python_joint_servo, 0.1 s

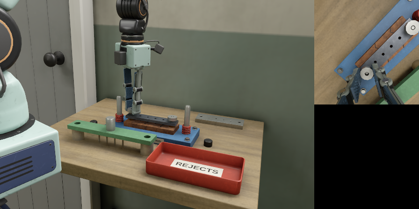R joints -2 24 8 119 -5 37 26, 446 60 84, 1 0 -100, -22 -97 0, 26. Torso joints 382. Base. Camera -134 -499 355, 74 59 -31, 63 -77 3
arm.servo_j([-0.033, 0.425, 0.131, 2.069, -0.093, 0.646, 0.451])
arm.gripper.move(0.026)
torso.move(0.382)
base.move(0.000, 0.000, 0.000)

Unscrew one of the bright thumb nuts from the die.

arm.servo_j([-0.117, 0.421, 0.032, 2.070, -0.029, 0.644, 0.778])
arm.gripper.move(0.039)
